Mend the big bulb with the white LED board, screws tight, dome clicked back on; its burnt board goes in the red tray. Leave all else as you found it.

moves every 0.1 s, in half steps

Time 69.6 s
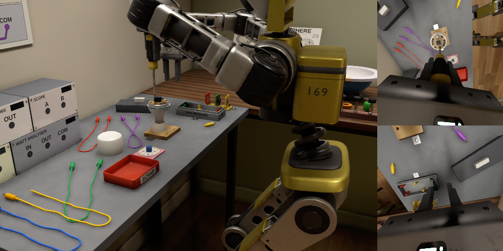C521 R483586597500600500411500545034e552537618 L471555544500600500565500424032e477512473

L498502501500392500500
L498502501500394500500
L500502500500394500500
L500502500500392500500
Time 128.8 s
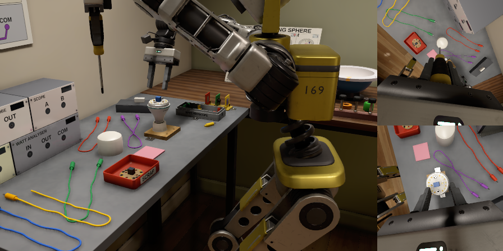C521 R472581552482591463410500544046e534543620 L437537508499600500479499598032e482503456

R476480496467498515500
R472478497468498517500
R471476500468500517500
R471476500467500515500
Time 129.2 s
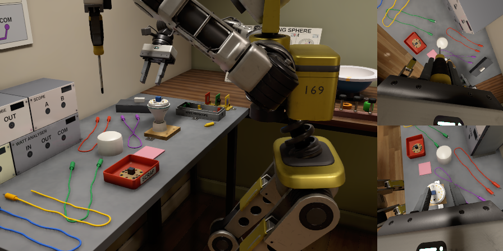C521 R467577551473579444410500544046e541545621 L437537508499600500479499598032e482503456

R469476499467500515500
R469476499468498517500
R473478499468498517500
R476480500468500517500
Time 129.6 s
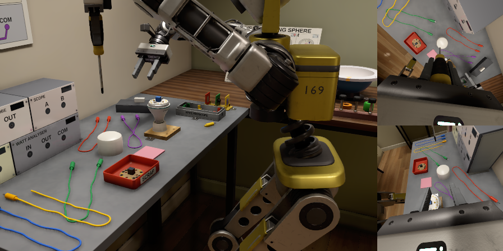C521 R460571551464556426410499543046e544548622 L437537508499600500479499598032e482503456

R478482501468500517500
R482486499467498515500
R487488500467498515500
R488490499466500518500
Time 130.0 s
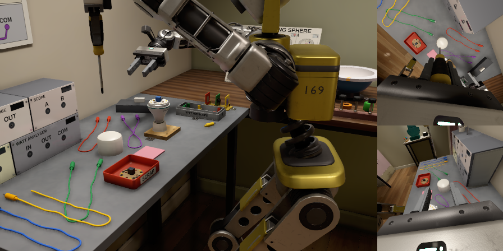C521 R456568551460532414409499542046e546550622 L437537508499600500479499598032e482503456

R491492500468500517500
R495494498470498516500
R497496499474498514500e497510499
R498498501484500508500
